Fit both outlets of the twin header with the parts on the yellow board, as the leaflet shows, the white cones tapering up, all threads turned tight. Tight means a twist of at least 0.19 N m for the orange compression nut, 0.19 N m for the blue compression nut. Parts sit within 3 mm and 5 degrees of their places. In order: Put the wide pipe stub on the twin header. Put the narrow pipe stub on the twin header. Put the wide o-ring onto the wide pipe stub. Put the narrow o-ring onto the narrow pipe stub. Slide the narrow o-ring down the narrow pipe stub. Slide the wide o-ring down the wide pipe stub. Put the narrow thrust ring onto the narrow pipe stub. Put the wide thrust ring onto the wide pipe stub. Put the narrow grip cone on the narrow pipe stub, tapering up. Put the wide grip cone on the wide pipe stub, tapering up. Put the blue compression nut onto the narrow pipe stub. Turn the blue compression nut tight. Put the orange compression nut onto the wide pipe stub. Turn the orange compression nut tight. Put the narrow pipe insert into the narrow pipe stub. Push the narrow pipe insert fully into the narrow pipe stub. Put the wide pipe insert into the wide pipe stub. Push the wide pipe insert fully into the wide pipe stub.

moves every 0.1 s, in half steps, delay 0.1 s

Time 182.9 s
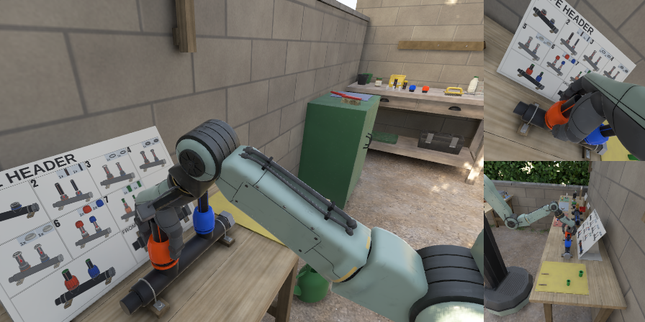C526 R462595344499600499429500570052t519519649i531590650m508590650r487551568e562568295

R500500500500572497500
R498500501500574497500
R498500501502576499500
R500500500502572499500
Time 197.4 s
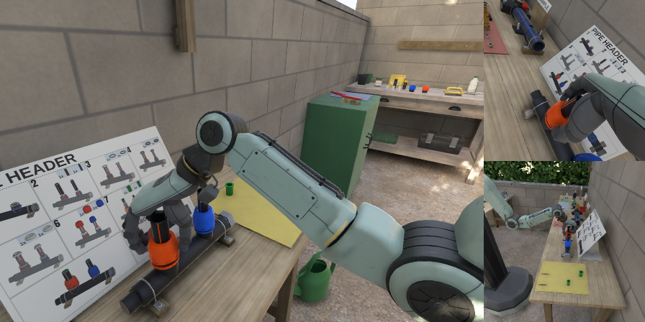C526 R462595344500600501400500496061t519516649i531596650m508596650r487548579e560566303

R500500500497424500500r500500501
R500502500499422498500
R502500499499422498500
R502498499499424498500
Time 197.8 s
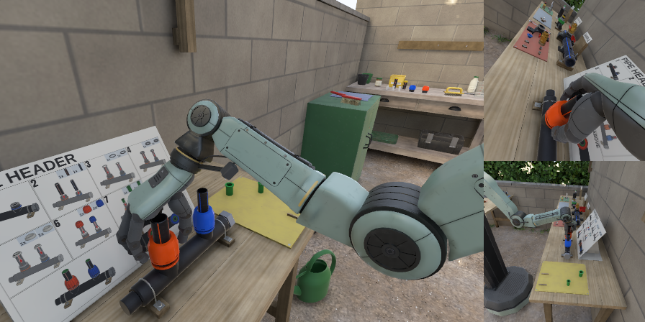C526 R462596344500600501419500441061t519516649i531596650m508596650r487548580e552558313

R502498499499426498500
R500498497499428498500
R499498498499434498500
R500500500499440498500
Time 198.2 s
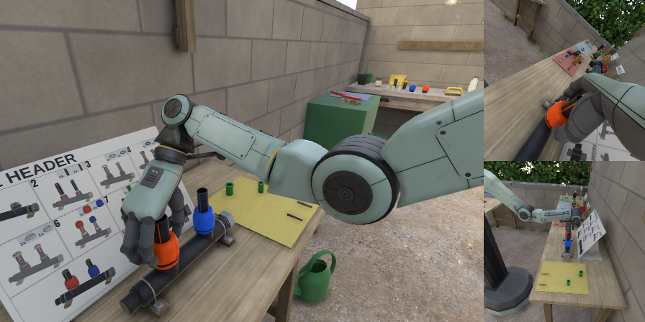C526 R462595343500600500462500407061t519516649i531596650m508596650r487548580e539544322

R500500500500452500500
R502498499500474500500
hold
hold
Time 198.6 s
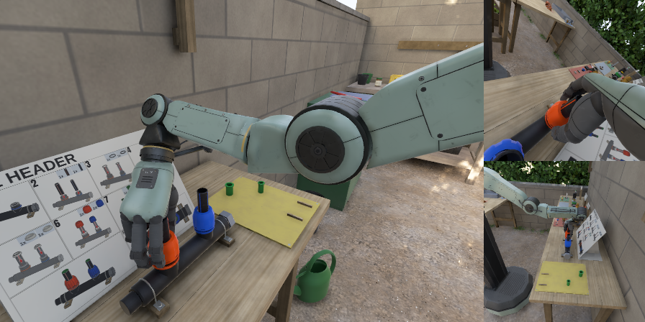C526 R462596343500600500490500400061t519516649i531596650m508596650r487548580e530532326

hold
R498500501500504500500t500503500i500497500m500497500
R498500501500510500500t500505500i500495500m500495500
R500500500500518500500t500505500i500495500m500495500
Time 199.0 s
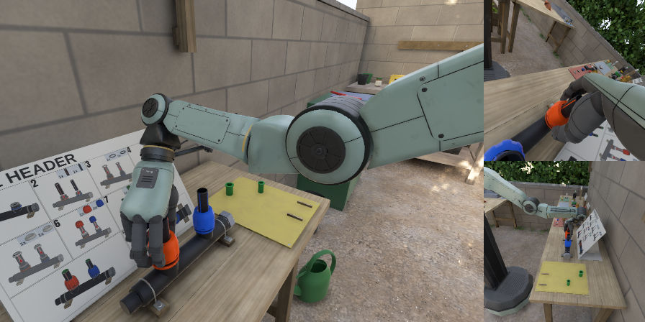C526 R462595343500600500488500401058t519517649i531594650m508594650r487548580e530532326

R502500499500526500500t500499500i500495500m500495500
R500500500500542500500t501499500i499500500m500495500
R500500500500558500500t501503500i499498500m500499500
R501500502500568500500t501510499i499497499m500498499r500500497
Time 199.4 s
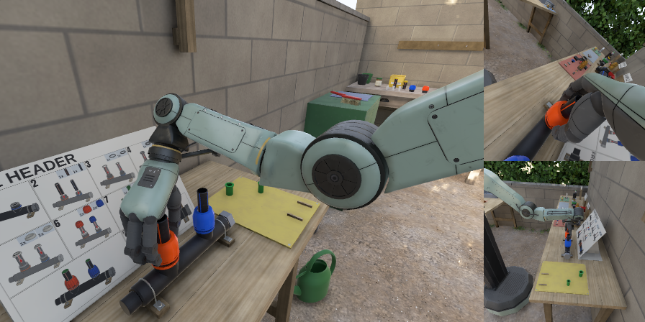C526 R462595343500600500463500407055t519517649i531591650m508590650r487548580e536539324

R501502502500572500500t501515498i500494499m500496498r500500496
R500502500501576502500i500494499m500494498
R500500500501578502500t501513498i500492499m500493498r500500496
R500500500500578500500
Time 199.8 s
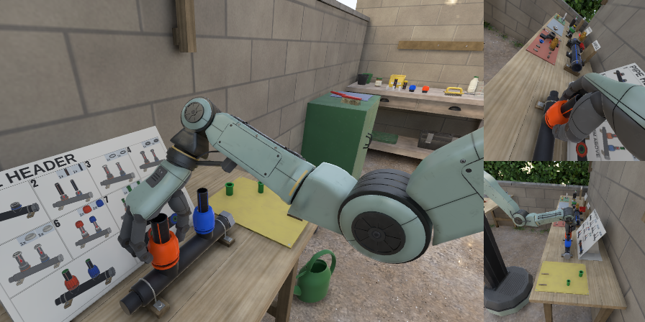C526 R462596344500600500419500442052t519520648i531591650m508590650r487548576e548554316

R499500498500576500500r500500497
R500500500500576500500i499493499r500501497
R500500500501576502500
R500500500503574500500t502514499r500501497
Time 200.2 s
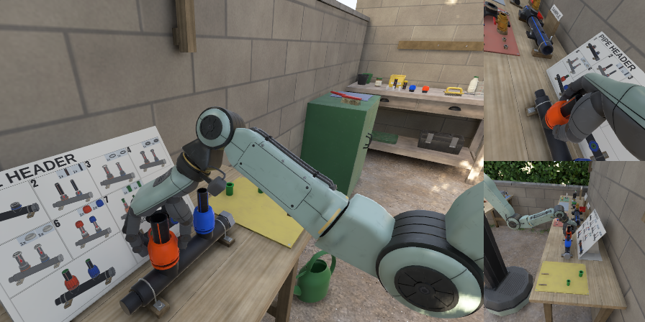C526 R462596344500600499400500496052t518519648i531590650m508590650r487549572e558564306

R500500500502570499500
R500500500500570500500r500501497
R500500500500572500500
R499500498502572499500
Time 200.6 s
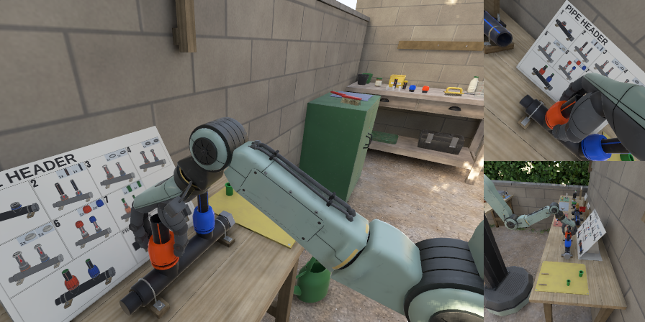C526 R462596344499600499413500549052t518520649i531590650m508590650r487550569e562568297

R499500498502570499500t503514498r499502499
R498500501502570499500
R498500501502574499500
R499500498502574499500
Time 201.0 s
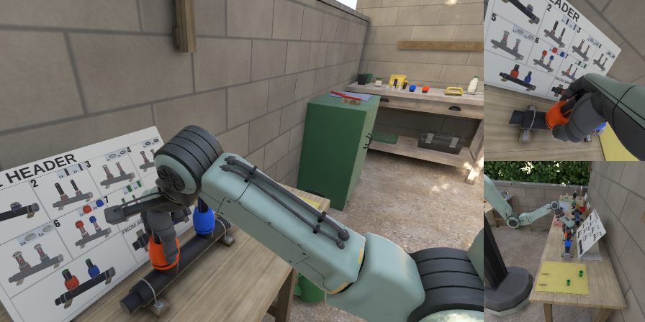C526 R462596344499600499450500587052t519519649i531590650m508590650r486552567e559567293

R497500500500576497500
R497500500500570497500
R497500500500542497500
R498498501500514497500
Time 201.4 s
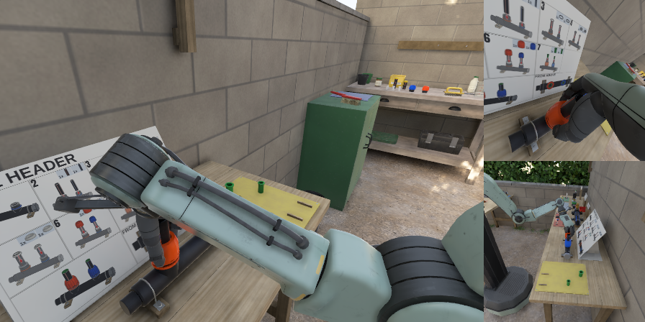C526 R462596344499600500500500600052t518519649i531590650m508590650r486552567e548562291

hold
hold
R498500501502496499500t502510499i499496499m500496499
R497500500502490499500t500503500i500499500m500499500
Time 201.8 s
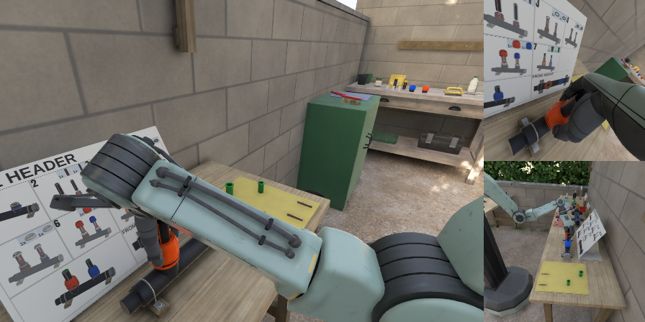C526 R462596344499600500503500600052t518519649i531590650m508590650r486552567e546561291

R498500501499482498500t500499500i500501500m500501500
R498500501499472498500
R498500501500458500500t500499500i500501500m500501500
R500500500500442500500m500501500
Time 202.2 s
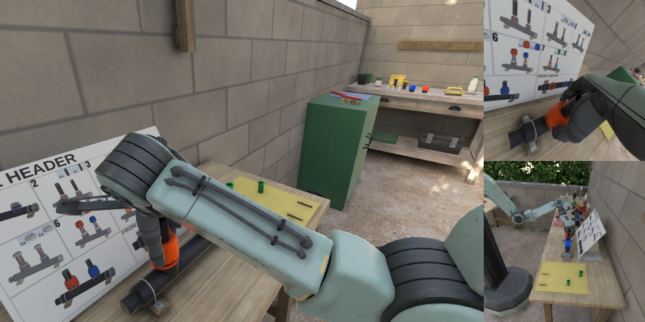C526 R462596344500600500486500599055t519517649i531591650m508591650r486552567e549563291

R502500499500432500500t500497500i500504500m500504500
R502500499500428500500i500503500
R501502502500426500500t500498500i500503500r500499501
R498502501500428500500t500501500r500498505
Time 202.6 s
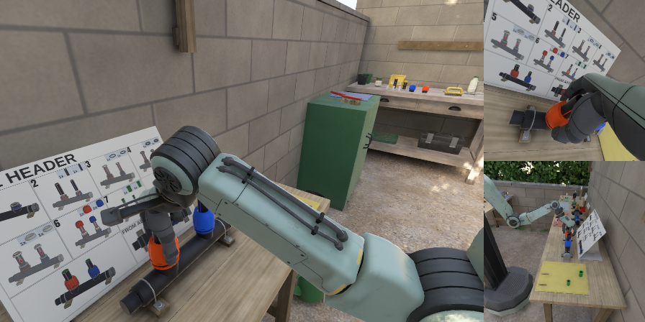C526 R462595344500600500439500579061t519515649i531594650m508595650r486552567e558567292

R500502500500430500500t501502500m500501500r501497508
R500500500498430501500r501497508
R500500500497430500500r500499506
R500500500497430500500r500500505
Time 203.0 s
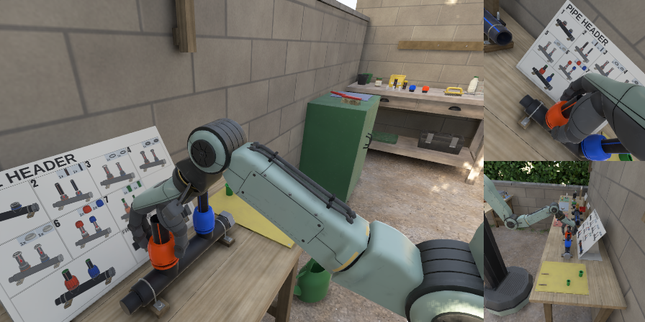C526 R462596344500600500407500537061t519516649i531595650m508596650r487549576e562568297

R500502500498430501500r500500503
R498500501498428501500
R500500500499426498500
R500500500499424498500
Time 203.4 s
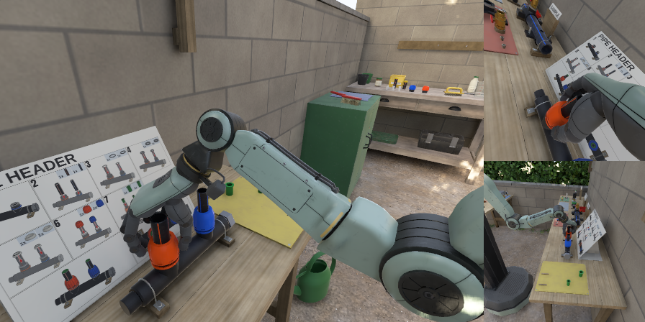C526 R461596344500600501401500484061t519516649i531595650m508596650r487548579e559565305

R500500500497422500500
R500500500497422500500
R501498502499422498500
R502498499499424498500
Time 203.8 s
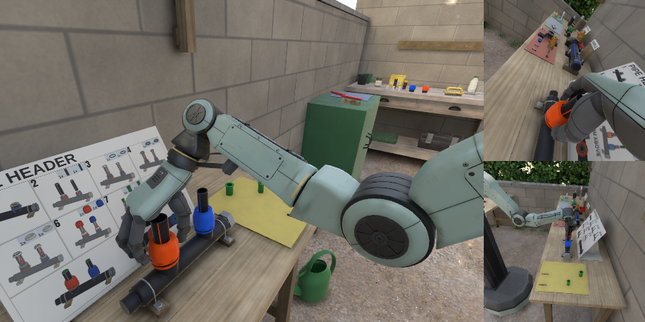C526 R462596344500600500427500431061t519516649i531595650m508596650r487548579e549555316

R500498497499428498500
R500498497500434500500
R500498500500440500500
R501498502500450500500
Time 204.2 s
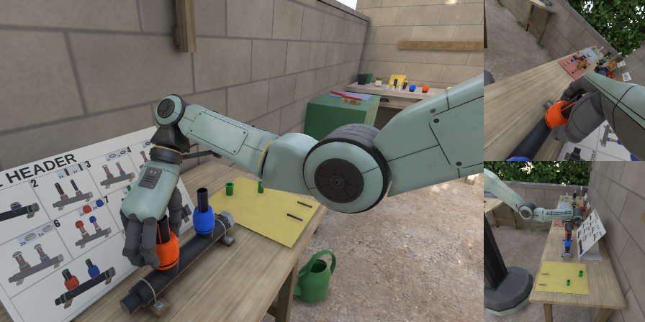C526 R462596343500600500472500404061t519516649i531595650m508596650r487548579e537541323

R500498500500472500500
hold
hold
R500498500502504499500t500501500i500499500m500499500
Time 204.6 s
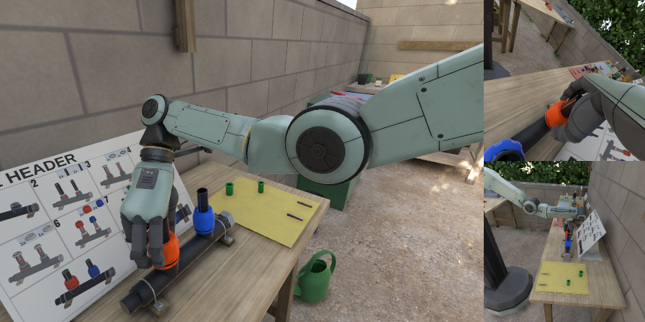C526 R462596343500600500490500401060t519516649i531595650m508596650r487548579e530532326

R500500500500510500500t500504500i500496500m500496500
R500500500500518500500t500505500i500495500m500495500
R501502502500526500500t500505500i500495500m500495500
R500500500500542500500t500499500i500495500m500495500
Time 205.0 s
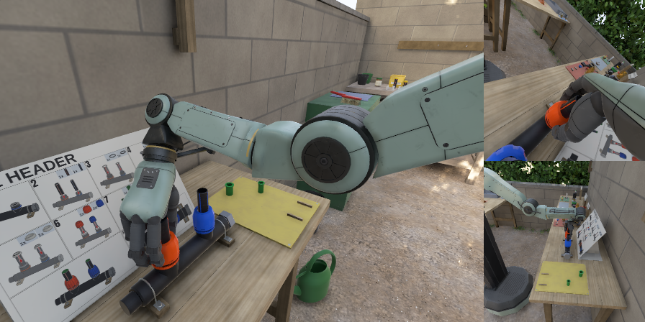C526 R462596344500600500480500402055t519518649i531592650m508592650r487548579e532535325

R502500499500558500500t501500500i500499500m500499500
R500500500500568500500t501506499i499498499m500498499r500500499
R501500502500572500500t502513499i499497500m500497499r500500496
R501502502500576500500t501515498i499495499m500495498
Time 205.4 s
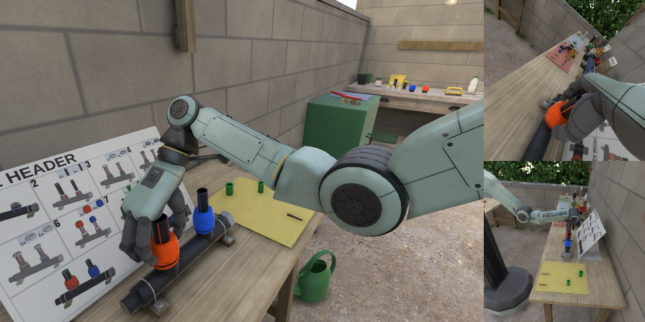C526 R462596344501600500439500420053t519518649i531591650m508590650r487548579e542547320

R500502500500578500500i499494500m500495499r500500496
R499500498501578502500t501513498i499492499m500493499r500500497
R499500498501578502500r500500497
R500502500500576500500r500501497
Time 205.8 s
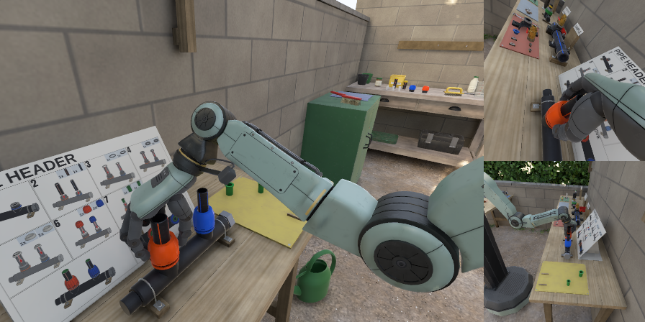C526 R462596344500600500405500468052t519520649i531591650m508590650r487549574e554560311

R500502500500574500500r500501497
R500500500502572499500
R500500500502572499500r500501497
R500500500503570500500
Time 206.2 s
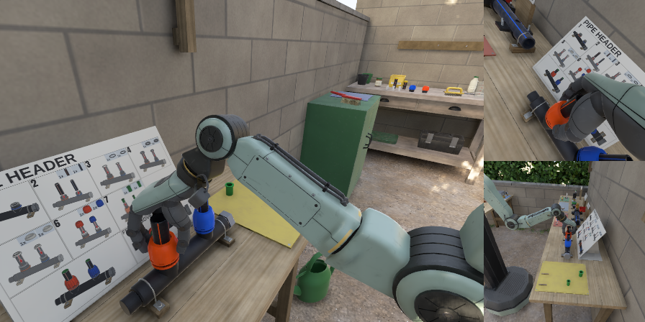C526 R462596344500600499403500523052t519520649i531591650m508590650r487550571e561567301

R500500500502568499500
R498500501502568499500r500501498
R498500501502570499500
R500500500502572499500
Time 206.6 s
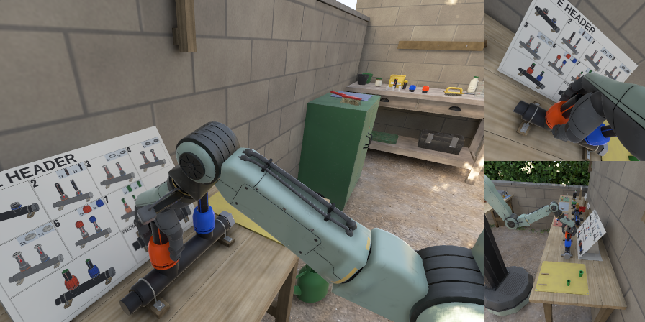C526 R462596344499600500428500569052t519519649i531590650m508590650r487551568e562568294

R500500500499574498500
R500500500499574498500
R497500500500576497500
R500500500500572497500
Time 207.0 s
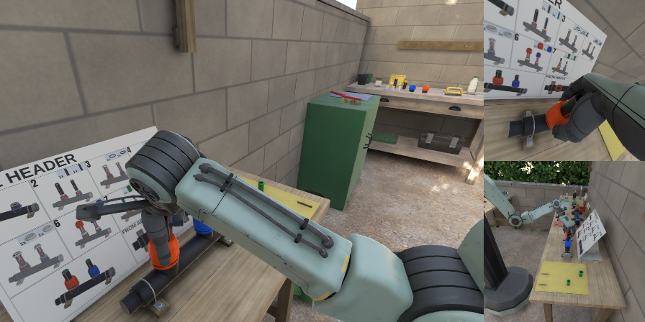C526 R462596344499600499475500597052t519519649i531590650m508590650r487551567e554566292

R500500500500546497500
hold
hold
hold
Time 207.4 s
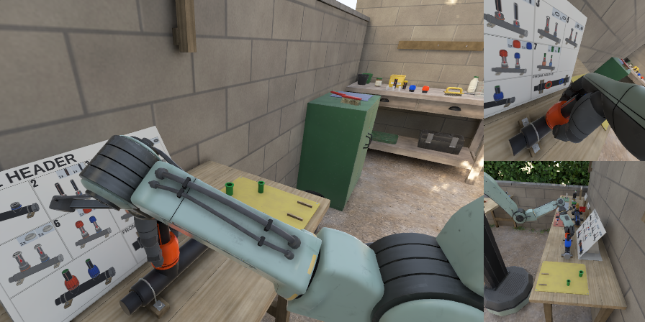C526 R462596344499600500503500600052t518519648i531590650m508590650r487551567e546561291

R498500501500496500500t501507499i500497499m500497499
R498500501500492500500t499500500i500499500m500500501
R500500500500482500500i500501500m500501500
R500500500500472500500t500499500i500501500m500501500
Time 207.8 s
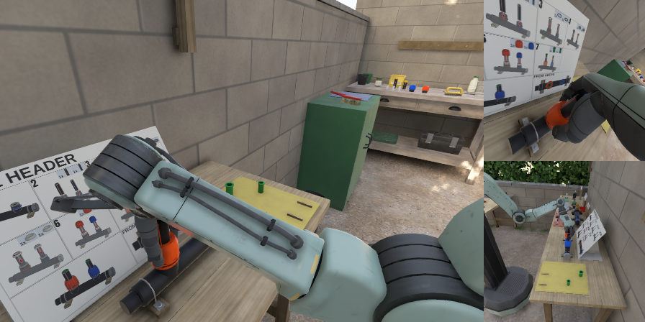C526 R462596344500600500498500600054t518518648i531590650m508590650r487551567e547561291

R500500500500458500500i500502500m500501499
R500500500500442500500t500499500m500502500
R500500500500432500500t500497500i500504500m500504500
R500500500500428500500
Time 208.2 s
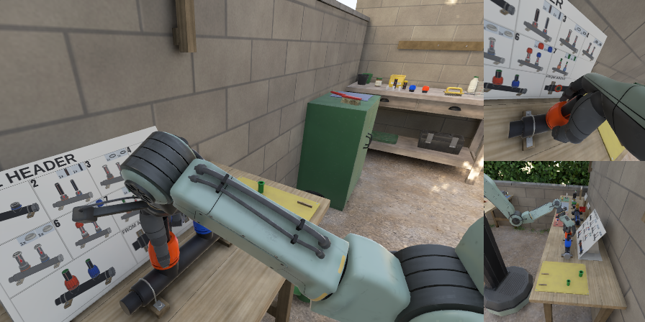C526 R462596344500600500463500593057t518516649i531592650m508592650r487551567e554565291

R500500500500428500500t500499500i500503500m500503500r500499503
R500500500498428501500t501501500r500499506
R500502500498430501500t501502500r500499506
R501500502498432501500r500499507
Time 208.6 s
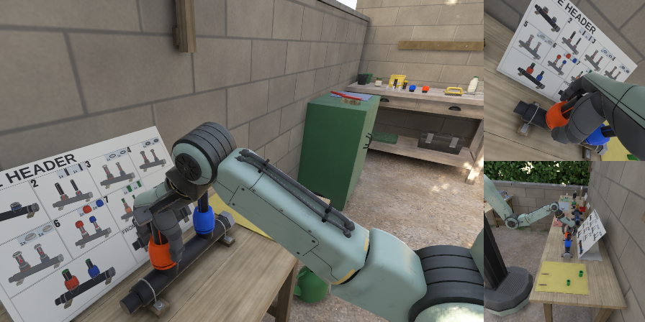C526 R462596344500600500420500560061t519515649i531595650m508596650r487550571e561568294

R501500502498430501500r500499506
R500500500498430501500r500499505
R500500500498430501500r500499503
R500500500497428500500
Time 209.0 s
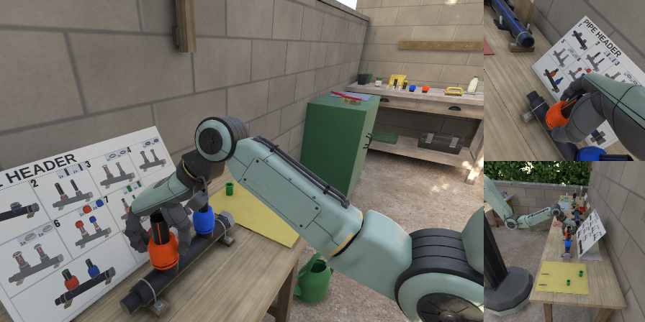C526 R462596344500600500401500511061t519516649i531596650m508596650r487549578e561567300

R500500500499426498500r500500501
R500500500499422498500
R500500500497422500500
R500500500497422500500
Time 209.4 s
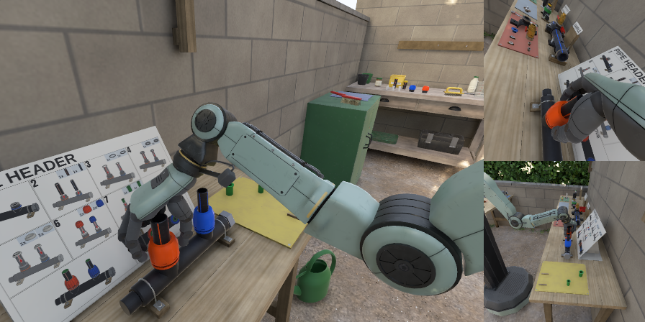C526 R462596344500600501411500455061t519516649i531596650m508596650r487549580e555561310

R500498500499422498500
R502498499499426498500
R500498497500428500500
R500498497500434500500
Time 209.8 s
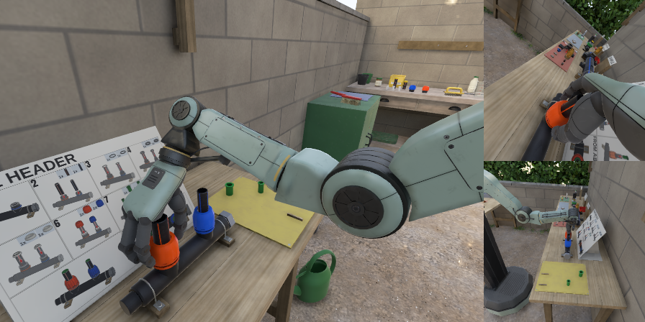C526 R462596344500600500449500414061t519516649i531596650m508596650r487549580e543548320

R500498500499440498500
R501498502499450498500
R500498500500472500500
hold
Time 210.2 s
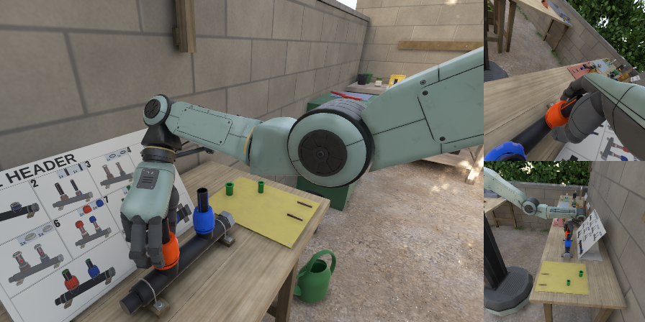C526 R462596343500600499489499401061t519516649i531596650m508596650r487549580e531533326

hold
R500498500500504500500t500501500i500499500m500499500
R500500500500510500500t500504500i500496500m500495500
R500500500500518500500t500505500i500495500
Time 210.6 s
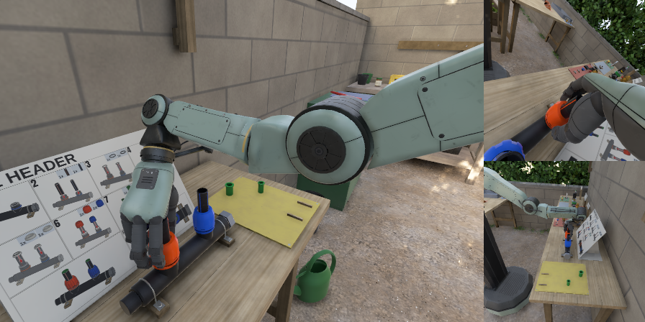C526 R462596343500600500488500401060t519516649i531595650m508595650r487549580e530532326

R500500500500526500500t501500500i500495500m500495500
R500500500500542500500t501499500i500495500m500495500
R502502499500558500500t501501500i499500500m500499500
R501502502500568500500t501510499i499496499m500496498r500500499
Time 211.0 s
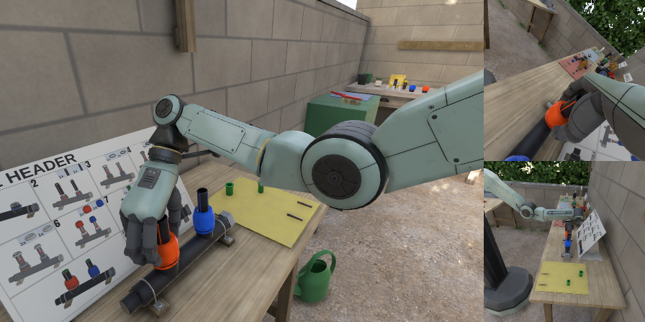C526 R462596343500600500463500407054t519517649i531590650m508590650r487549580e536540324

R500500503500572500500t501520497i499492498m500493497r500500496
R500500500501576502500t502526496i499488498m500488497
R500500500501578502500t502524496r500500496
R500500500500578500500t502525496i499487498m499488497r500500497
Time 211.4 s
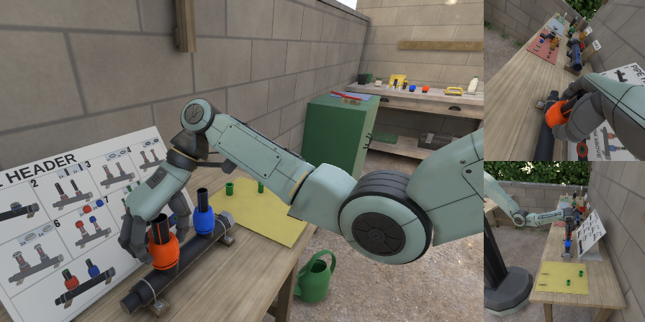C526 R462596344500600500419500442051t519520648i531590650m508590650r487549576e549554316

R500500500500576500500r500500497
R500500500501576502500r500500497
R500500500501576502500r500501497
R500500500500574500500
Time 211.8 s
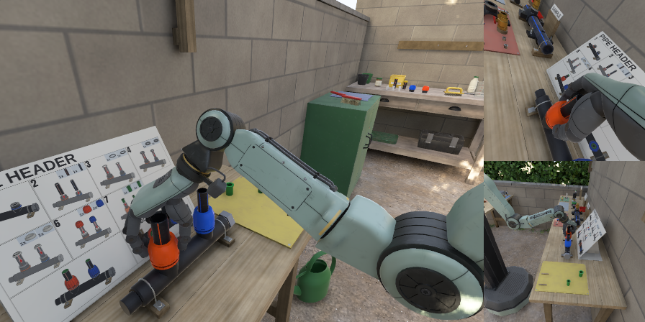C526 R462596344500600500400500496051t519520649i531590650m508589650r487549572e559564305

R500500500500570500500r500501497
R500500500502570499500
R500500500502568499500
R500500500500568500500t503525495r500501498
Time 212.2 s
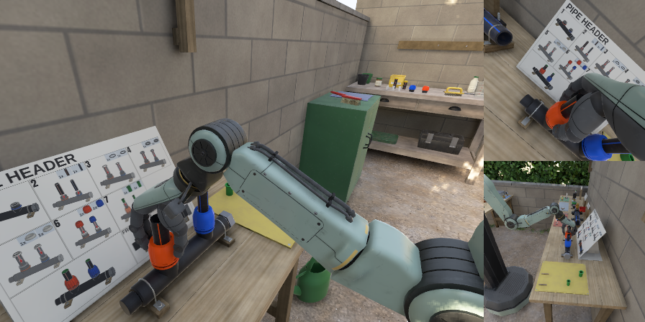C526 R462596344500600499412500548051t519520649i531590650m508589650r487550569e562568297

R500500500500570500500
R500500500502572499500
R500500500502574499500
R500500500502574499500
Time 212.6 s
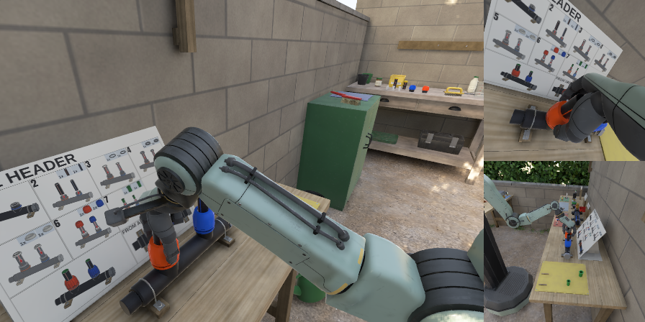C526 R462596344499600500449500586051t516520648i532589650m508590650r487551567e559568293

R500500500502576499500t508525496m499487497r500501500
R500500500500574500500
R498498501499548498500t515524496i497488498
hold
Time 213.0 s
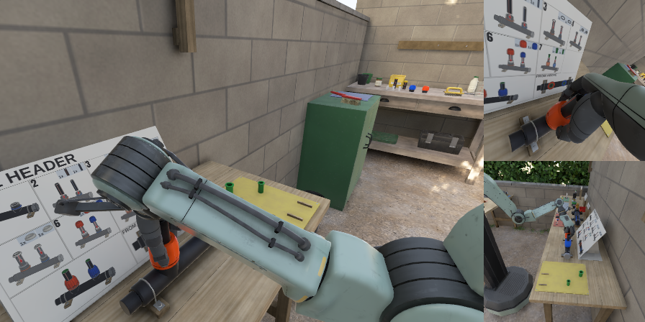C526 R462596344499600500499500600049t511521648i533589650m508589650r487552567e548562291

Rt517525496i497488498
R497500500500502500500
R494500499
Rt517525496i497487498m500490497
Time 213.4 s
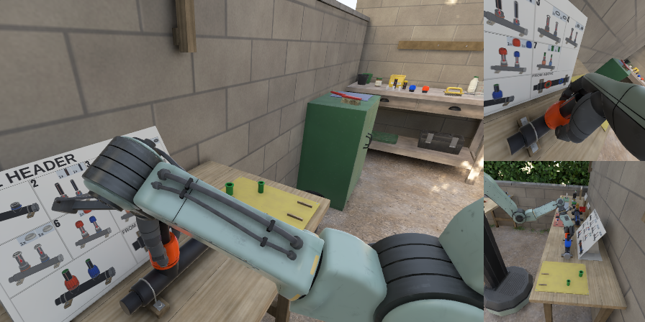C526 R463596344500600501502499600049t513521648i532589650m507587650r487552567e546561291

hold
R494500499498506501500
R494500499498510501500t518525495i496487497
R493500500500518500500
R493500500500530500500t519525495
